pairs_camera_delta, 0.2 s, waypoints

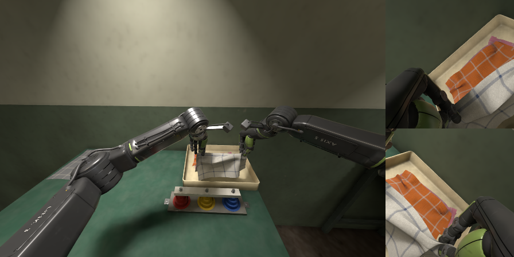R 218 102 559, -7 90 43, -19 -43 88, 0, tips 15 34 123, 21 47 125, 7 51 125, -13 47 122, -28 49 109. L 41 107 566, 2 90 43, -15 43 -89, 0, tips 10 -54 116, 20 -37 120, 4 -61 125, -13 -47 121, -28 -48 109. Base. Camera 1306, 0 -90 -44

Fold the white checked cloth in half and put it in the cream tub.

R: position x=+0 y=+15 z=+6 thumb thumb_x=+5 thumb_y=+36 thumb_z=-18 index index_x=-3 index_y=-22 index_z=-12 middle middle_x=-2 middle_y=-11 middle_z=-6 ring ring_x=+0 ring_y=+1 ring_z=+0 little little_x=+0 little_y=+1 little_z=+0 | L: position x=-2 y=+13 z=+8 rotation rx=+0.0 ry=-0.1 rz=-0.1 thumb thumb_x=+8 thumb_y=-16 thumb_z=-9 index index_x=-2 index_y=+10 index_z=-6 middle middle_x=+1 middle_y=+9 middle_z=-5 ring ring_x=+0 ring_y=+0 ring_z=+0 little little_x=+0 little_y=+0 little_z=+0 | base forward=+0 left=+0 turn_left=+0.0
